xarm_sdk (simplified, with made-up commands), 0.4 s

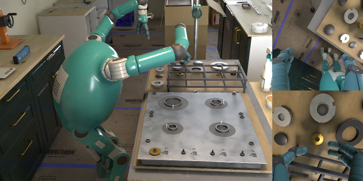R 569 -37 83, 0 -1 -100, 99 -17 0, 48, tips 0 -33 130, 12 32 131, -12 32 132. L 446 242 231, 0 1 -100, 0 -100 -1, 126, tips 0 75 145, 12 -74 147, -12 -74 147. Base. Camera -424 -1662 868, 34 82 -45, 91 -41 -5
right.set_servo_cartesian([568.9, -37.4, 82.6, 179.7, 0.4, 80.3])
right.set_gripper_position(325)
right.move_thumb(0.0, -33.4, 129.9)
right.move_index(11.5, 31.9, 131.3)
right.move_middle(-11.5, 32.0, 131.6)
left.set_servo_cartesian([445.9, 241.8, 230.8, -179.7, 0.0, 0.1])
left.set_gripper_position(850)
left.move_thumb(0.0, 75.1, 145.4)
left.move_index(11.5, -74.0, 146.6)
left.move_middle(-11.5, -74.0, 146.6)
base.move(0.0, 0.0, 0.0)

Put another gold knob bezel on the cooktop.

right.set_servo_cartesian([567.0, -39.7, 22.5, 180.0, -0.1, 79.8])
right.set_gripper_position(328)
right.move_thumb(0.0, -33.3, 129.9)
right.move_index(11.5, 32.2, 131.3)
right.move_middle(-11.5, 32.8, 131.9)
left.set_servo_cartesian([446.1, 241.8, 230.8, -179.7, 0.0, 0.1])
